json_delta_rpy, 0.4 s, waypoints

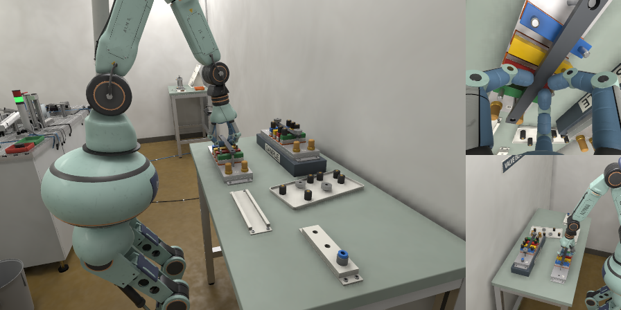R 330 40 77, 13 0 -99, 99 0 13, 17, tips 0 -22 132, 12 8 131, -11 8 131. Base. Camera 125 -886 390, 22 91 -35, 97 -25 -4

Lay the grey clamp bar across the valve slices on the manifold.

{"arm": {"position": {"x": 0.0, "y": -0.3, "z": -10.4}, "grip": 0.02, "thumb": {"thumb_x": 0.0, "thumb_y": 3.8, "thumb_z": -1.8}, "index": {"index_x": -1.0, "index_y": -2.4, "index_z": -1.4}, "middle": {"middle_x": 1.1, "middle_y": -2.6, "middle_z": -1.3}}, "base": {"forward": 0.0, "left": -0.1, "turn_left": 0.0}}
